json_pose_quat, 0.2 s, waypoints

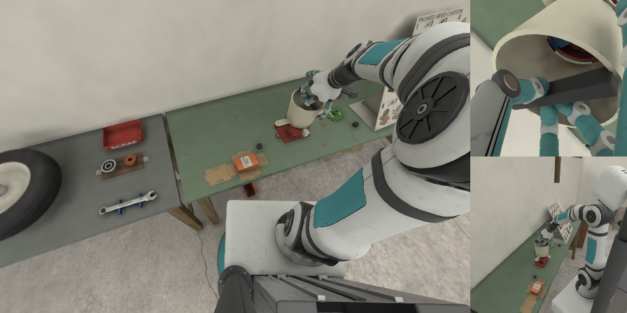R 554 -91 1077, 44 16 -89, -34 94 0, 9, tips 0 -13 146, 90 -29 145, 7 10 146, -6 10 145, -90 -29 144. Base. Camera 7 187 1581, 48 1 -88, 2 -100 0
{"arm": {"position": [0.554, -0.091, 1.077], "rotation": [0.236, -0.170, 0.956, 0.041], "gripper": 0.009, "thumb": [0.000, -0.013, 0.146], "index": [0.090, -0.029, 0.145], "middle": [0.007, 0.010, 0.146], "ring": [-0.006, 0.010, 0.145], "little": [-0.090, -0.029, 0.144]}, "base": [0.000, 0.000, 0.000]}

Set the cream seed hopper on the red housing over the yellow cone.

{"arm": {"position": [0.554, -0.091, 1.072], "rotation": [0.237, -0.166, 0.956, 0.040], "gripper": 0.024, "thumb": [0.000, 0.020, 0.117], "index": [0.089, -0.029, 0.145], "middle": [-0.007, -0.020, 0.121], "ring": [0.006, -0.017, 0.123], "little": [-0.089, -0.029, 0.145]}, "base": [0.000, 0.001, 0.000]}
